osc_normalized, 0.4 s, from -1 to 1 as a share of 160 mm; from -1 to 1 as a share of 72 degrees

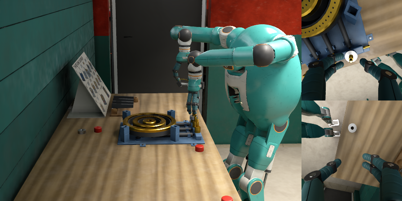R 326 -206 142, 1 0 -100, 100 -1 1, 51, tips 0 -35 146, 12 34 147, -12 33 147. L 460 178 88, 0 0 -100, -67 -74 0, 38, tips 0 28 145, 12 -27 146, -12 -27 146. Base. Camera 1263 1697 628, -35 -89 -28, -93 36 0

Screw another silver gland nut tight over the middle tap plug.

[0.010, 0.155, -0.132, -0.004, -0.003, 0.535, 0.18, 0.000, 0.000, 0.000, 0.000, 0.000, 0.000, 0.000, 0.000, 0.000, 0.000, 0.001, 0.252, 0.000, 0.000, 0.000, 0.39, 0.000, 0.000, 0.000, 0.000, 0.000, 0.000, 0.000, 0.000, 0.000, 0.000, 0.000, 0.000]
